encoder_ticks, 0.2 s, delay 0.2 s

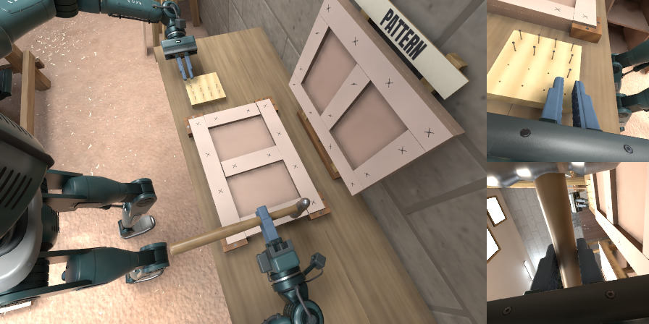R joints 47 46 -51 63 -26 81 -8, 521 -206 128, 1 100 0, 0 0 -100, 23. L joints 65 62 -86 61 -30 81 -109, 476 337 43, -1 -87 -50, -100 1 0, 13. Torso joints 348. Base. Camera 417 -295 646, 19 39 -90, 94 -34 5
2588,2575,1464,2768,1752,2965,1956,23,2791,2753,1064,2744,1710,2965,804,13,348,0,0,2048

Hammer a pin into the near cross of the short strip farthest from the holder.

2587,2576,1465,2770,1752,2964,1953,0,2786,2755,1064,2806,1693,2906,832,13,349,0,0,2048
